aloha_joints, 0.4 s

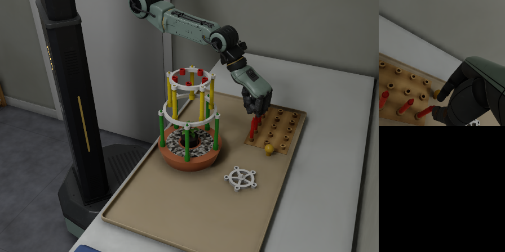R joints 65 22 68 1 -53 -2, 375 -583 132, 0 0 -100, 45 -89 0, 3, tips 20 40 148, 21 71 149, 8 52 88, -14 49 78. Torso joints 825. Base. Camera -276 -1494 907, 33 72 -60, 91 -41 0
[1.138, 0.388, 1.186, 0.025, -0.928, -0.041, 0.02, 0.020, 0.040, 0.148, 0.021, 0.071, 0.149, 0.008, 0.052, 0.088, -0.014, 0.049, 0.078, 0.825, 0.000, 0.000, 0.000]

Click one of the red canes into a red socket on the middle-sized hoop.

[1.138, 0.389, 1.174, 0.025, -0.917, -0.042, 0.07, 0.020, 0.036, 0.149, 0.021, 0.076, 0.151, 0.007, 0.052, 0.090, -0.014, 0.049, 0.080, 0.825, 0.000, 0.000, -0.001]
